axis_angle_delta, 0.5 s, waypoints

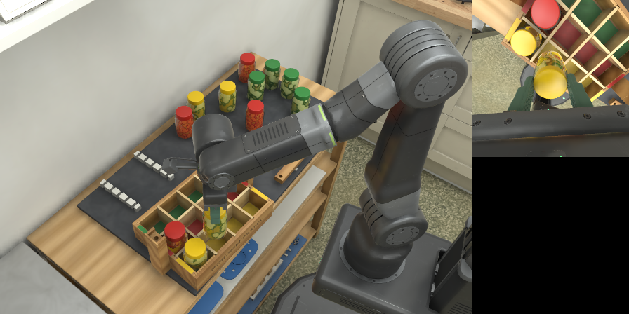R 418 166 196, 0 0 -100, 48 -88 0, 47. Base. Camera 158 679 1056, 25 -59 -77, -91 -42 3

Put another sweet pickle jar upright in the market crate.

position: 0.0 0.0 -6.9; rotation: 0.88 -0.42 0.20 0.1; gripper: 3.7
base: 0.0 0.0 0.0
